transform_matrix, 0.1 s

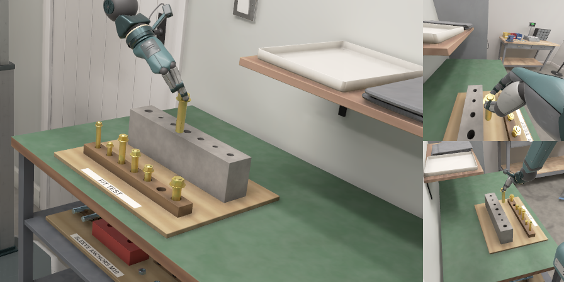R 718 127 219, 29 50 -82, 87 -49 1, 6, tips 15 33 124, 15 64 125, 7 44 63. Base. Camera 1711 -802 657, -64 67 -37, 69 72 11
matrix: 0.398 0.871 0.287 0.718 0.714 -0.491 0.500 0.127 0.576 0.006 -0.817 0.219; gripper: 0.006; thumb: 0.015 0.033 0.124; index: 0.015 0.064 0.125; middle: 0.007 0.044 0.063
base: 0.000 0.000 0.000

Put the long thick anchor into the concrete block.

matrix: 0.360 0.900 0.248 0.695 0.737 -0.437 0.516 0.164 0.573 -0.003 -0.820 0.217; gripper: 0.000; thumb: 0.019 0.066 0.108; index: 0.022 0.030 0.109; middle: 0.007 0.045 0.062
